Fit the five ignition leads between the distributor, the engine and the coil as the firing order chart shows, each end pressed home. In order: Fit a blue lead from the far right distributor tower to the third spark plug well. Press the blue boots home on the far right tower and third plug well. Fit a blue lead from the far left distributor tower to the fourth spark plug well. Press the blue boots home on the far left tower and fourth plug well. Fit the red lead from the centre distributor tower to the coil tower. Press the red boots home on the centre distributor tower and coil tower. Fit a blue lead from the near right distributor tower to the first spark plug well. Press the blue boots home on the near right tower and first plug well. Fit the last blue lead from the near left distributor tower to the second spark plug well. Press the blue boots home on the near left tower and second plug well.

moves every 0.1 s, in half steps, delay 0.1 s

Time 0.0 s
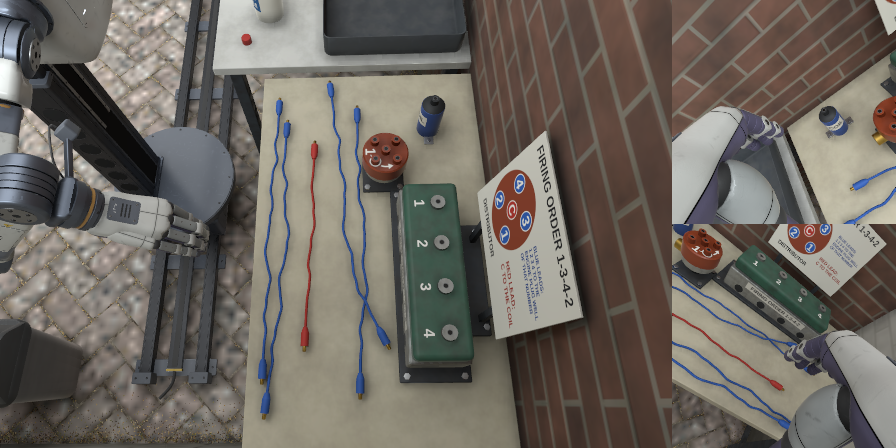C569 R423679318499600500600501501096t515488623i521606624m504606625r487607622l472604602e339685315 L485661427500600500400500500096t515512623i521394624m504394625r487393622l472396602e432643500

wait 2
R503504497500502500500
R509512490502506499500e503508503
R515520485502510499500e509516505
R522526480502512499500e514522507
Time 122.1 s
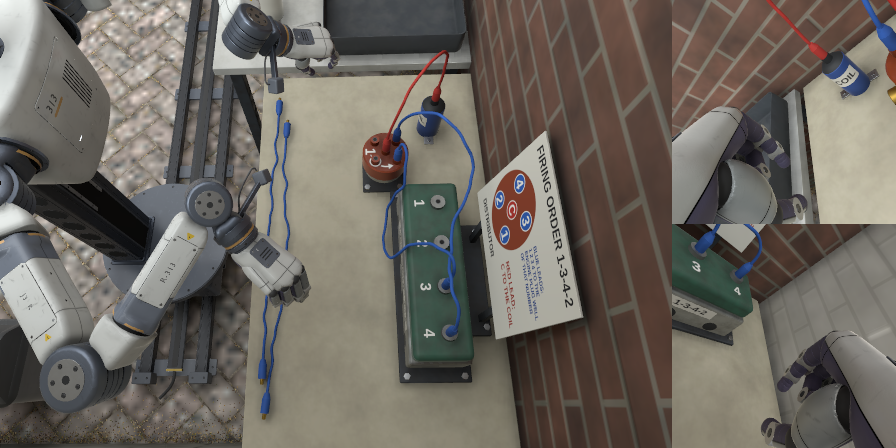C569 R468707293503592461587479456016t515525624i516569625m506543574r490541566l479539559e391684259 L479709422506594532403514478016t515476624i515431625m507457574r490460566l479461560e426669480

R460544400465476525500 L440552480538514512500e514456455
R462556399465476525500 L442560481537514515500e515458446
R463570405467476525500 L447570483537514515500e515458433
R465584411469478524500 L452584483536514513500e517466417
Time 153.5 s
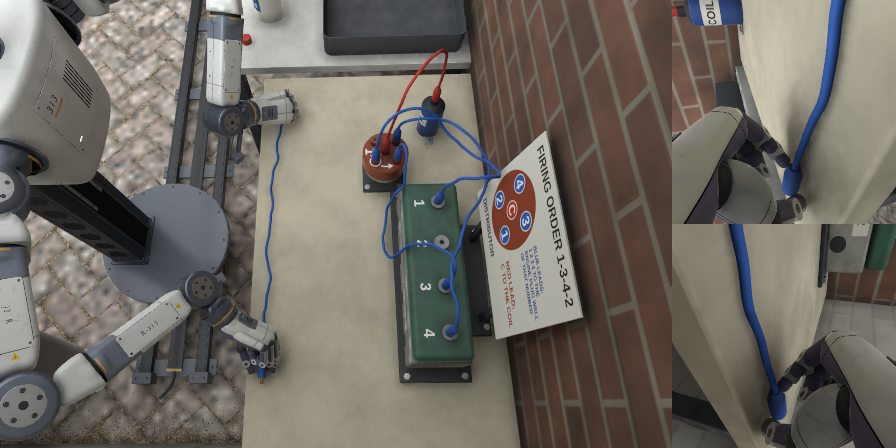C569 R450758270503564423600500504016t515525624i515569626m506543574r490540566l479539560e372691252 L455758435506564576400500508016t515475624i515431626m506457574r490460566l479461559e432670461

hold
R500504500 Lt501501501
Rt501500501
hold
R500502500 L501500502
R500498500t502499500 L501498502t502501500
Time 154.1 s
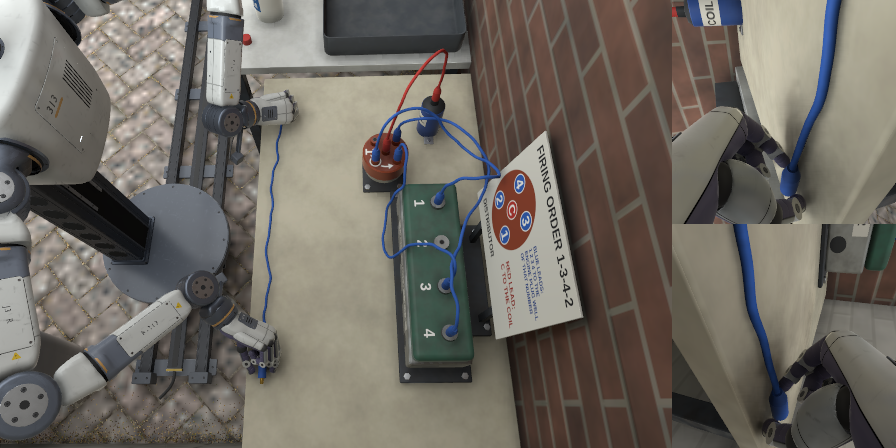C569 R450758270503564423600500504016t514525625i515569626m506543574r490540566l479539560e372691252 L455758435506564576400500508016t514475625i515431626m506457574r490460566l479461559e432671462

R500496500t501507500i500494500 L500496500t501494500i500506500
R500496500 L500496500
Ri500494500 Li500506500
Rt500506500i501494500 Lt500495500i501506500
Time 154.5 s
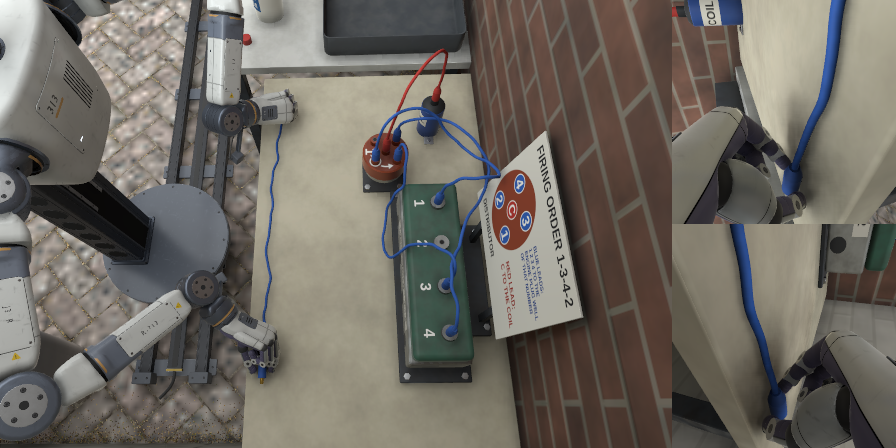C569 R450758270503564423600500504008t515530625i515564626m506543574r490540566l479539560e372691252 L455757435506564576400500508009t515470625i515436626m506457574r490460566l479461559e432670462

Rt500506500i501494500 Lt500495500i501506500
Rt500502499i500497499 Lt500495500i501506500
Rt501511496i501488496m500500498r500500499l500500499 Lt500494498i501507498
Rt503522491i504478491m500500497r500500497l500500497 Lt502483494i503517493m500500498r500499498l500500498
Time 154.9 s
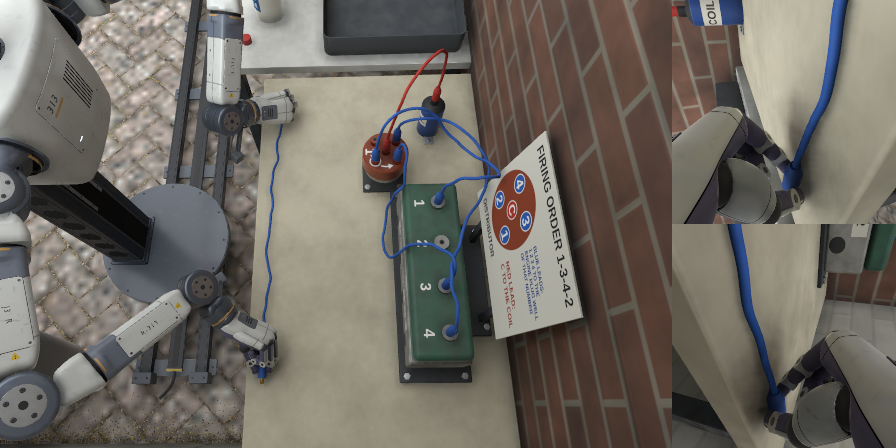C569 R450758270503564423600500504005t515532625i515561626m506543574r490540566l479539560e372690252 L455757435506564576400500508005t515468625i516439627m506457574r490460566l479461559e432670462

Rt503529487i505473487m500500497l501500497 Lt503474489i505526488m500500497r500500497
Rt503528488i505473487m500500497r500500497 Lt503472488i505527487m500500497l501500497
R501492502i503472487m500500497r500500497l501501497 L499494498t503471487i505527487m500500497r500500497
R500478506t505527489m500500497 L500482494t503472488m500500497r500500497l501499498
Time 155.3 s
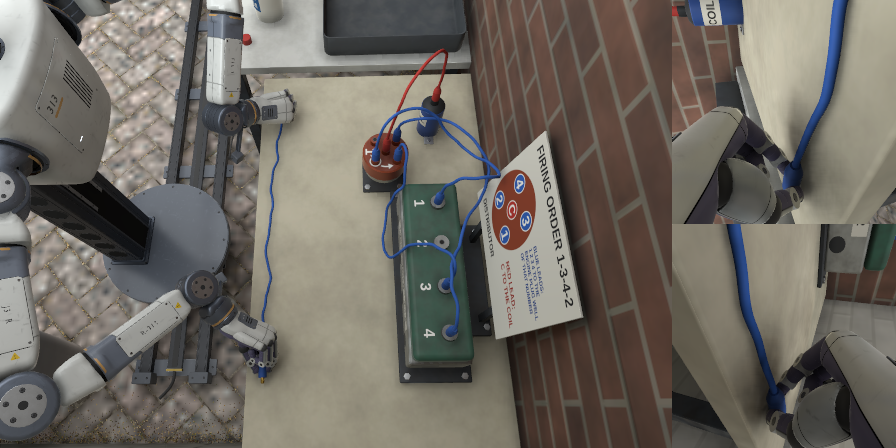C569 R450758270503564423600500504002t514534624i516560625m507543571r490540563l479539557e372690252 L455757435506564576400500508003t515466624i516441625m506456571r490460563l479461557e432670462

R501456513504502498500m500500497r500500497l500500498 L500462489497498497500i505528487m500500497l500500498
R504436520508506494500m500500497r500501497l500500498 L502442484489494494500m500500497r500500497l500500498
R512414528514512488500 L505426481481490491500
R519400535523518482500t505528488m500500497r500501497l500501498 L506418478473484487500t504472488m500500497r500499497l500499498e486452530
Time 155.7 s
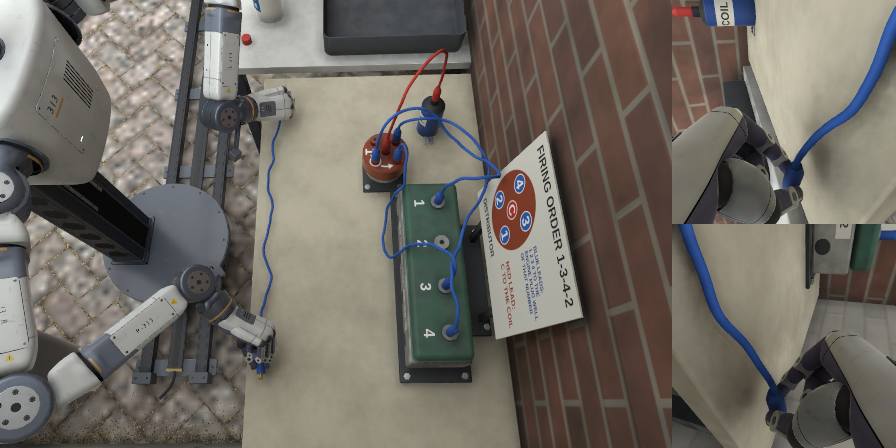C569 R450748273503567426600498502003t514534624i517560625m507544567r490540559l479540554e371688251 L455749432506568573400503505002t515466624i517440626m507456567r490460560l479461554e431664465

R530392540530524479500 L510414476467480483500e484454535
R537394543533528475500 L512416478463480483500t505472488m500500497r500499498l500499498e481462538
R545404546534528473500m500501498r500501499l500501499 L515422479463480483500e481470538
R551416546536530472500 L519428479462478481500e483474531
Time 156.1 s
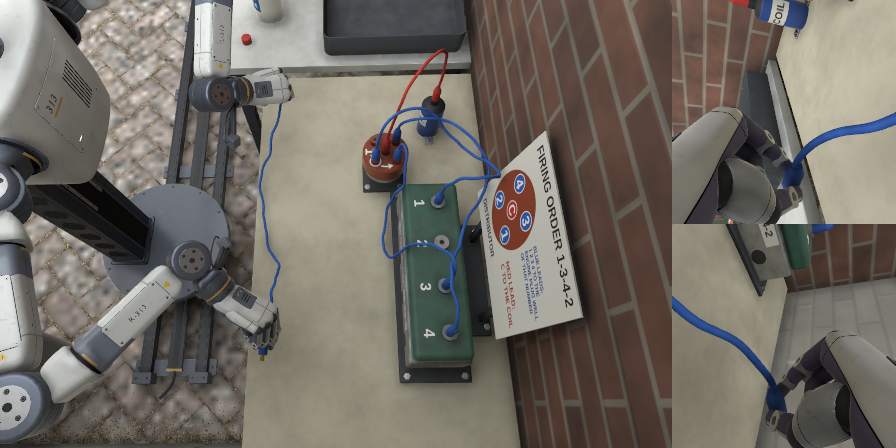C569 R457727282503580441597483482003t514534624i517560625m507544564r490541557l479541552e378685253 L457732427506583556401514490003t515466624i517440626m507456564r490459557l478460552e427656473

R554428542536530472500 L521434478462478481500m500499499r499499499l500499499
R558436541536530472500t506528488m500501499r499501499 L523438477462478481500
R558444541536528472500 L526444478463480483500
R561450542536528472500 L530448479463480483500r500498499
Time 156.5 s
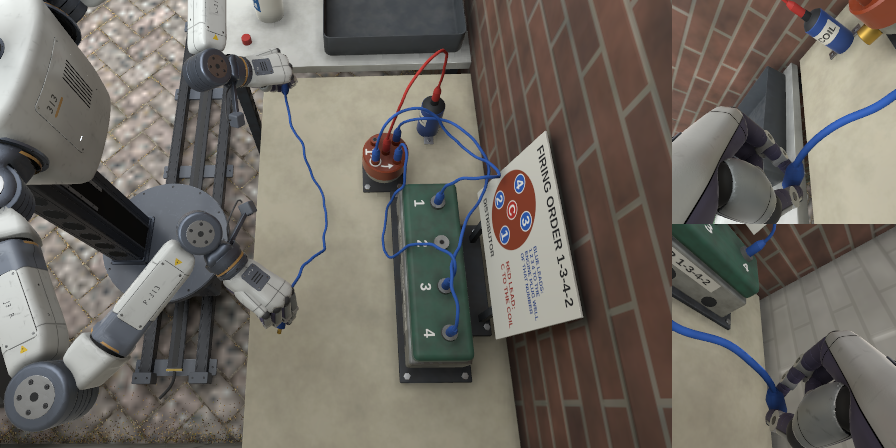C569 R468713291510592461586473457003t515534624i517560625m507545563r490542556l478541551e390686259 L461719421511594533407521470003t515466624i517440626m507455563r490458556l478459551e424654478

R564456540536528472500e559500538 L534450477462480481500
R567462541536528472500 L536454476462478481500
R570466543536528472500 L540458477462480481500e497500508
R572472544536528472500 L544464475462480481500e499502503
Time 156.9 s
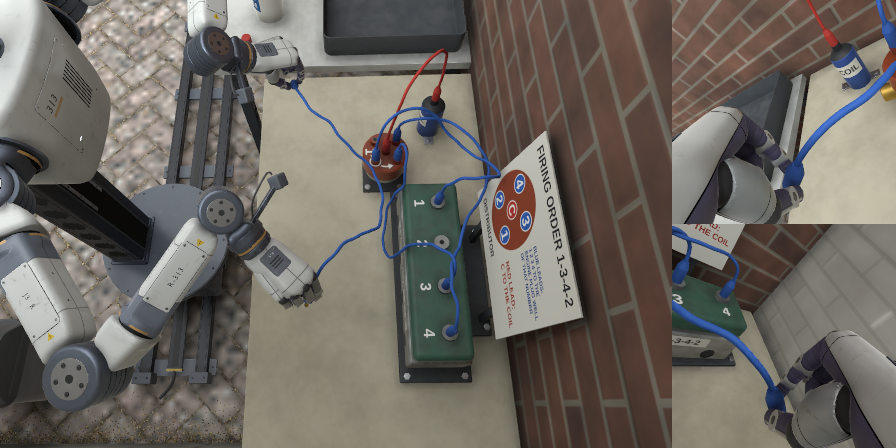C569 R482704301523596483569471434004t516534624i517560625m507545562r490542556l478541551e402687267 L469709416520598509415522451003t515466624i517440626m507455563r490457556l478458551e423654480

R576478542534528473500 L548468476462480481500
R579482543534528473500 L551474472462480481500
R584488545535528470500 L558482472462480481500
R590496549535528470500 L563492469462478481500
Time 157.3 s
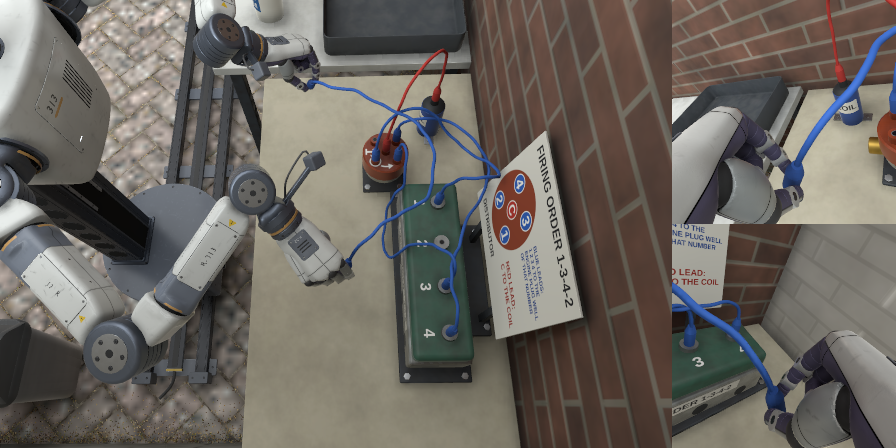C569 R499700310539592500549479415004t516534624i517560625m507545562r490542556l478541551e413691279 L479703410533594487426517435003t515466624i517440626m507455563r490457556l478458551e425657479

R599508550536528472500e551514576 L569506467462478481500t505472488e517530478
R607522553534528473500e551512585 L572522466462480481500e519538473
R602536548529524475500e543514584 L568538465464482482500e518546471
R589548541521518483500 L560552468472484486500e517552469
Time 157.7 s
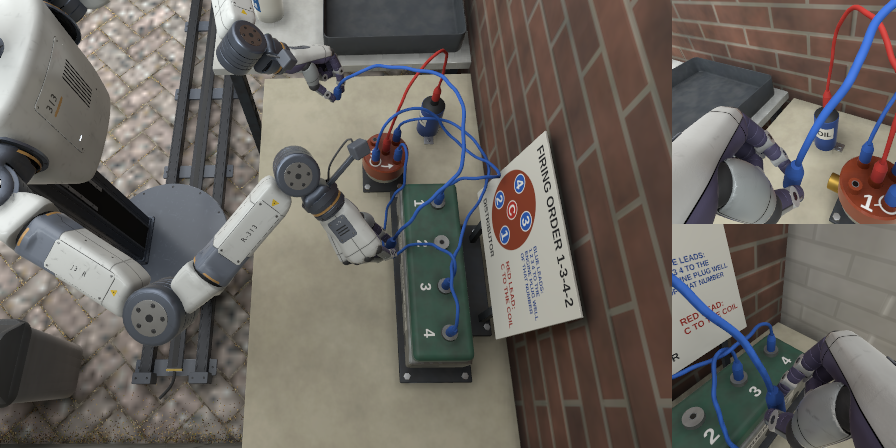C569 R520702321557581512528494404004t516534624i517560625m507545562r490542556l478541551e424693296 L494704402547583469439506421003t516466624i517440626m507455563r490457556l478458551e428664474

R567550526512510488500 L546554475483490490500e514542470
R546546516 L531548481491496495500
R529536507 L519534488
R517524504 L512522493
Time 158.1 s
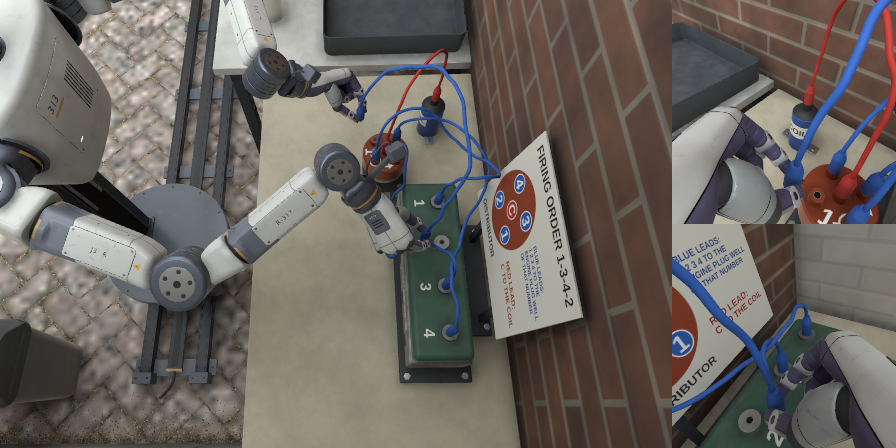C569 R533712326563576514521500402004t516534624i517560625m507545562r490542556l478541551e427696305 L503714397553576463444500417003t516466624i517440626m507455563r490457556l478458551e431672468

R508516503t502528488i504472487r500501500 L506514498
R503508501
hold
hold
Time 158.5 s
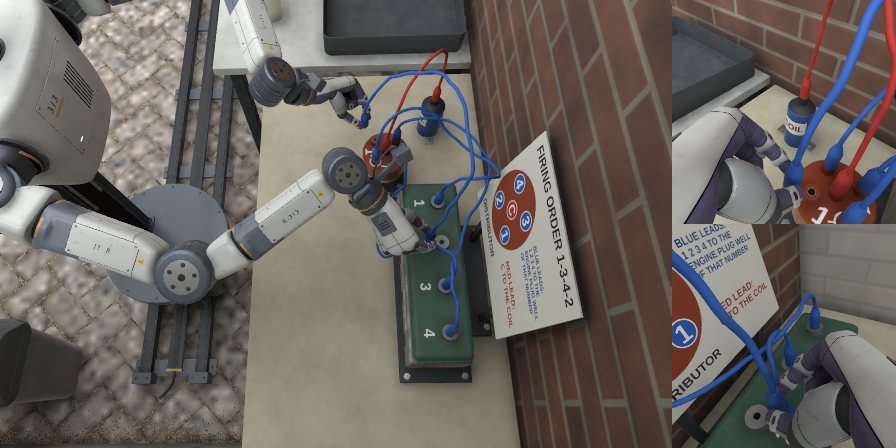C569 R535715327563576514521500402004t514534624i517560625m507545562r490543556l478541551e428696307 L504717396554576463444500417003t516466624i517440626m507455563r490457556l478458551e431673468

hold
hold
R512502502 L510502494
R524506505 L518506486501500502500
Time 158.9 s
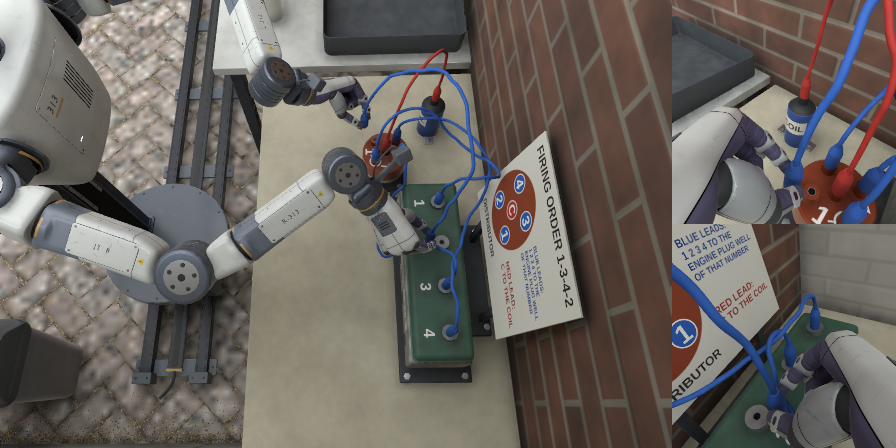C569 R535714327563576514521500402003t514534624i517560625m507545562r490543556l478541551e428696307 L504717396554576463444500417003t516466624i517440626m507455563r490457556l478458551e431673467

R532510508 L525510481
R532512508 L525514481501500502500
R524512505 L520514485501500502500
R515512505 L511512491
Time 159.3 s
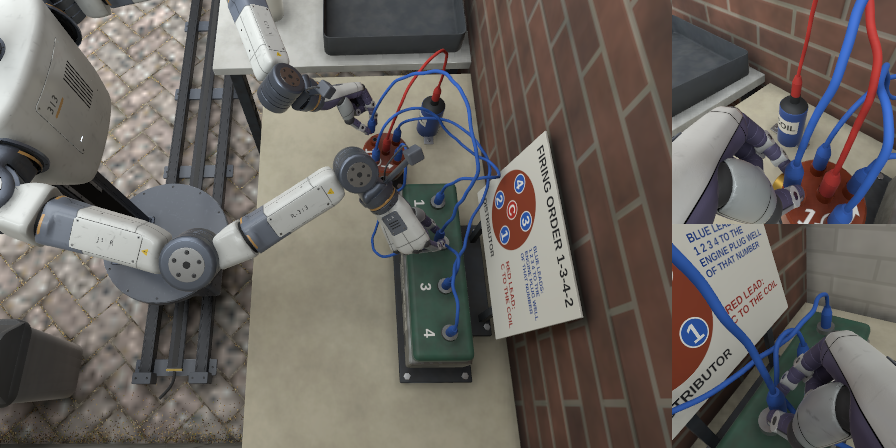C569 R541716328563576514521500402003t513534624i517560625m507545562r490543556l478541551e430694314 L509719393552577464444500417003t516466624i517440626m507455563r490457556l478458551e432675462

R508512503 L505512496
R503512501 L502514499
R500512500 L500514500
R500512500 L500512500e501496497
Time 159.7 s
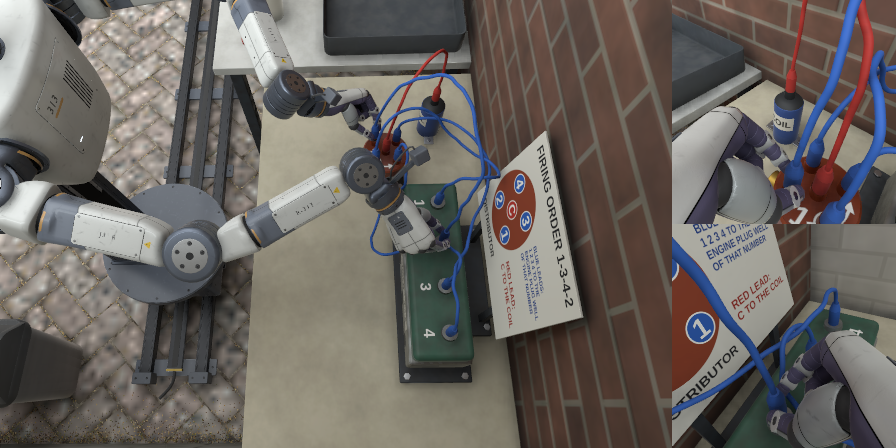C569 R542719329563576514521500402003t513534624i517560625m507545562r490543556l478541551e430695315 L510722392552577464444499417003t516466624i517440626m507455563r490457556l478458551e432676461

R500512500 L500510500e501494497
R501512502 L500508500e499500498
R501512502 L500510500e500506500
R503510501 L499510498e501506497
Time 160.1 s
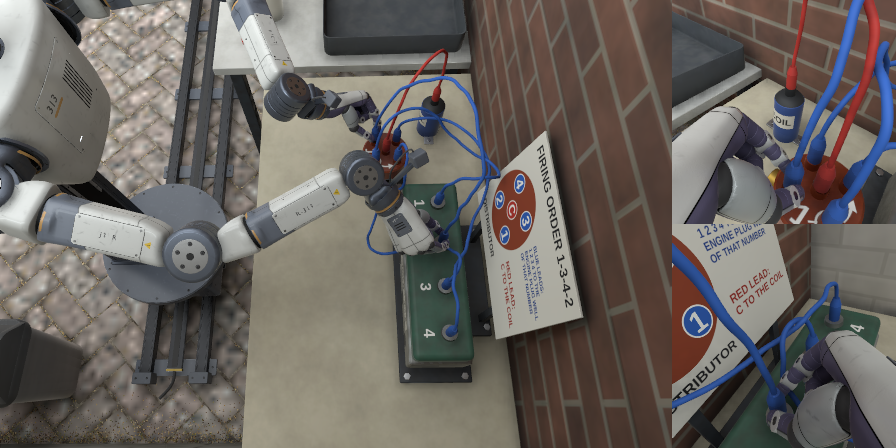C569 R542720329564576514522500402003t513535624i517560625m507545562r490543556l478541551e430695316 L510723392553577464444500417003t517466624i517440626m507455563r490457556l478458551e432676461

R502510499e499506503 Le501506497
R502510499e500496500
L501508497
hold
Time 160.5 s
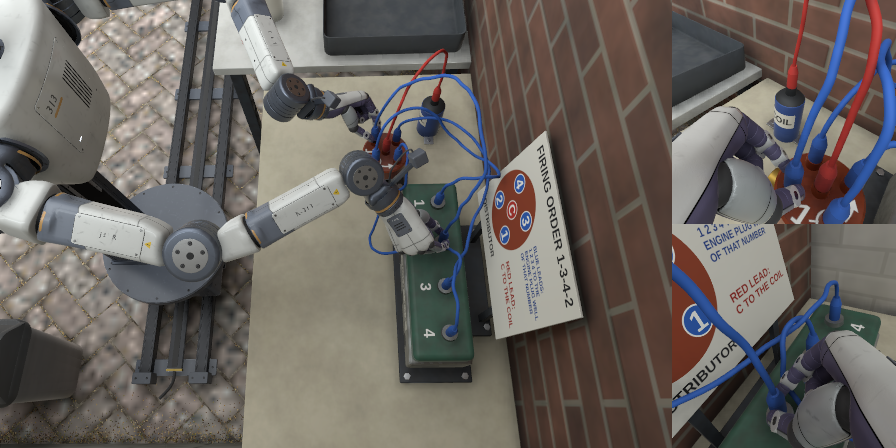C569 R542721329564576514522499402003t513535624i517560625m507545562r490543556l478541551e430695315 L510723392553577464444500417003t517466624i517440626m507455563r490457556l478458551e432676460

hold
hold
hold
hold
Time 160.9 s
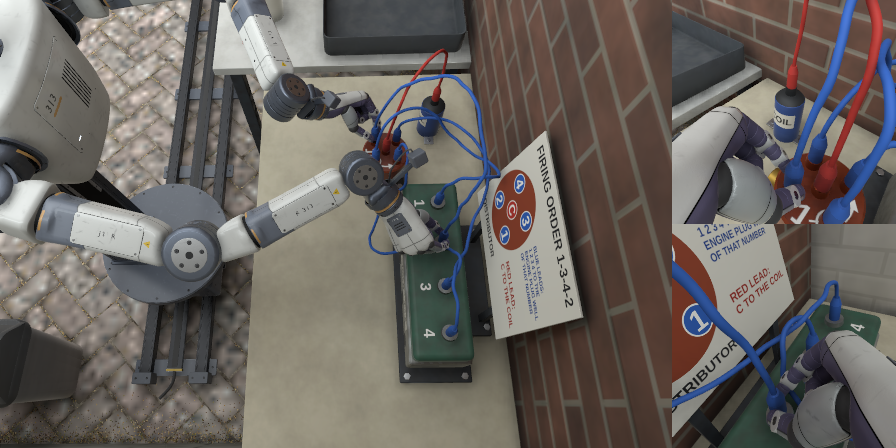C569 R542721329564576514522499402003t513535624i517560625m507545562r490543556l478541551e430695315 L510723392553577464444500417003t517466624i517440626m507455563r490457556l478458551e432676460

hold
hold
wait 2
R504514498506500504500 L500514496503500501500
R505522496510500504500 L500520496
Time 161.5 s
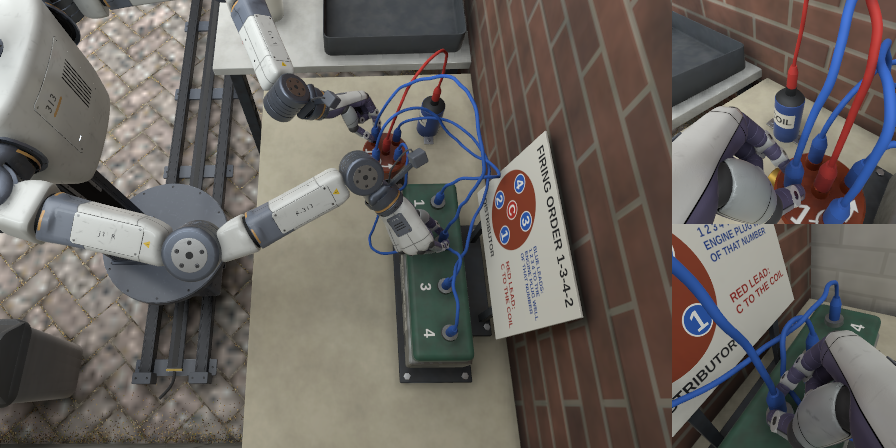C569 R542721329564576515522501402003t513535624i517560625m507545562r490543556l478541551e430695315 L510724392553577464444500417003t517466624i517440626m507455563r490457556l478458551e433676460

R506528498 L500526496503500501500
R506534500503500503500 L502530495
R504534500 L504528494
R504528500
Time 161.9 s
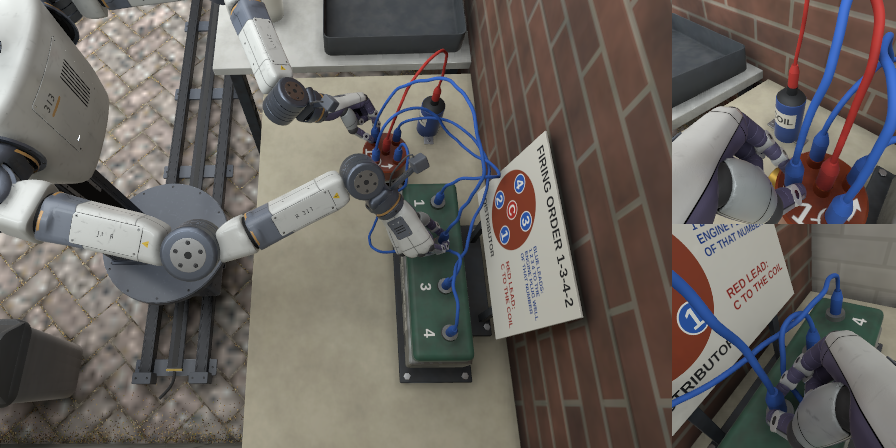C569 R542722329564575517522504402003t514535624i517560625m507545562r490543556l478541551e430695316 L510725392554577465444502417003t519466624i517440626m507455563r490457556l478458551e433677460

R504520500 L504516494
R504512500 L503508497
R502502499 L503502497
R502496499 L503496497t501480492i503522491
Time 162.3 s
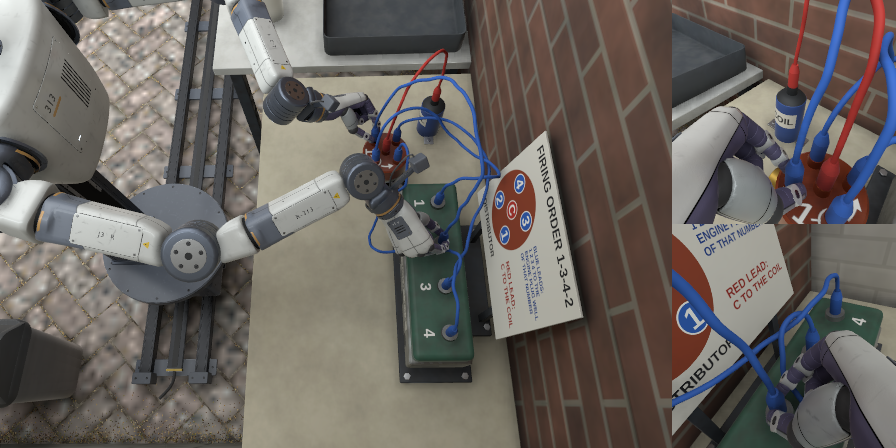C569 R542722329563576517521504402003t514535624i517560625m507545562r490543556l478541551e430695315 L510725392553577465444502417003t519466624i517440626m507455563r490457556l478458551e433677460

R500494500t503520493i502480492m500499503r500499502l500500501 L501494497t500493498i500508498
R500494500t503505498i500495497m500498507r500498506l501498505 L501492497t500501500i499499500
Rt503494500i499505500m500499507 L502492499t501503500i496497500
R500494500t503492500i500506500m499499508r500499507l501498506 L500494500t502504500i499495500
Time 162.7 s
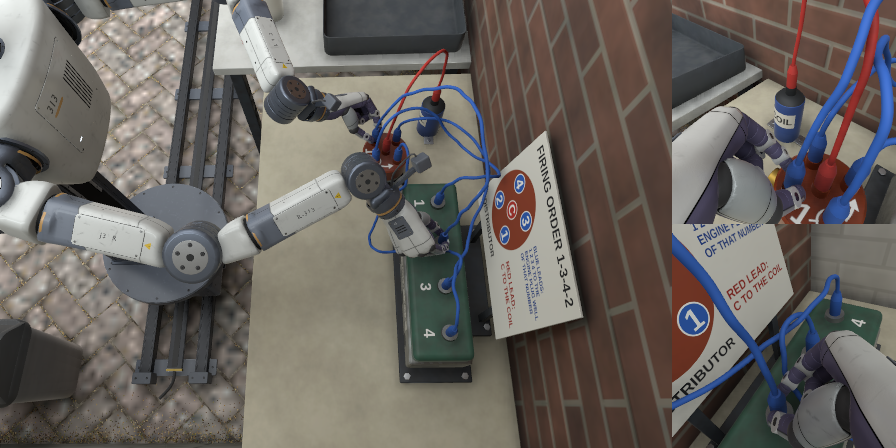C569 R542721329562576517521504402005t513533624i516562625m507543568r490541561l479540555e430695315 L510724392553578465444501417006t518468624i518438626m507455563r490457556l478458551e433676460

R498494501498500501500t502492500i499506500 Lt500506500i499494499m500501505r500502504l500501504
R500496500t500496500i499505500m500499503r500499503l500500503 L501494502501500502500t497504500i497496499m500502507r500501503l500501503
R502494499497500503500i499504500m500501502r500500502 L503490501m500501509r500502507l501502506
R501486497495500504500r500500501 L504482500i498500500r500501504l500500503
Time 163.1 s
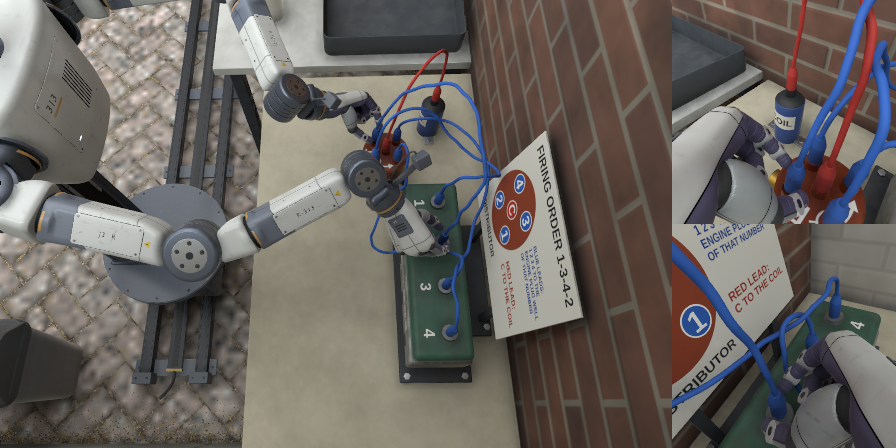C569 R542720329562577516522503402014t515526624i515567625m506543573r490540566l479539559e431694316 L511722392552578466444501417013t516473624i516432625m507457570r490458560l478460554e433676460

R499482498494500502500t500501501 L504478498501500502500t499500500m500500502r500500504l500500503
R497484499494500502500i499502501 L504478500t499500500m500500502r500500502l500500502
R500492500t500501500 L502486499499500503500i500501500r500500502
Lr500500502
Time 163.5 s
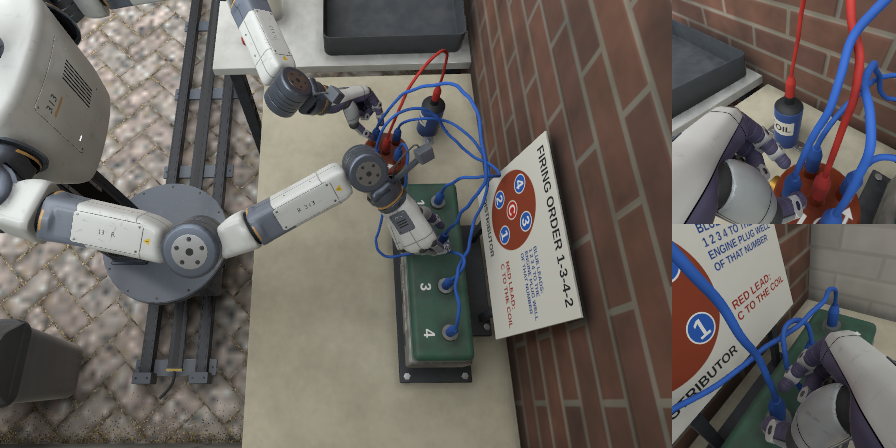C569 R542717329560579514522501402015t515527625i515569626m506544574r490540566l479539559e431692317 L511718392551579465444500417013t515473624i515433626m507457573r490459564l478460558e433674460

Ri500499500 Lr500500502l501500501
Lr500501501
Lr500501501
R499500498 L502502499l500501501
R498500496 L504502498
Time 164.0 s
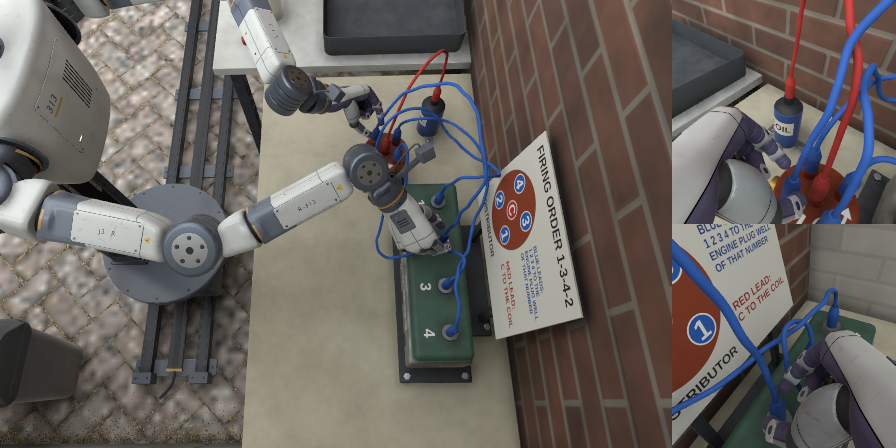C569 R542717328560579514522501402014t515527624i515568626m506544574r490540566l479539559e431692317 L511718392551579465444500417013t515473624i515433626m507457574r490460566l479461559e433674460

Rt500504500i501494500 L506502498t500495500i500506500
Le500490496
Rt500504500i501494500 Li501506500
Rt499503500i500494500 Lt500496500i501506500
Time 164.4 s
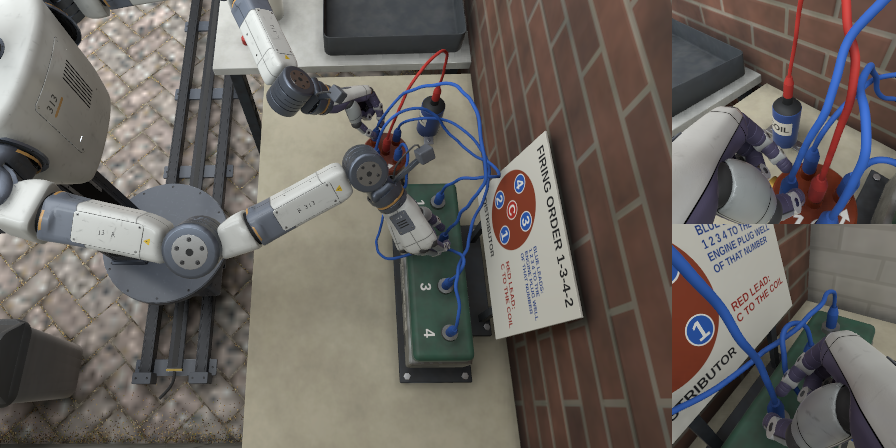C569 R542717328560579514521501402007t515531624i516561626m506544574r490540566l479539559e431692316 L512718392551579465444500417006t515469624i515439626m507457574r490460566l478461560e433673459

Rt499503500i500495500 Lt500496500i501506500
Rt500504500i500494500 Lt500496500i501506500
Rt500504500i500499499 Lt500495498i501507497
Rt501507498i502491497 Lt501485494i502516493m500499498r500500497l501499498
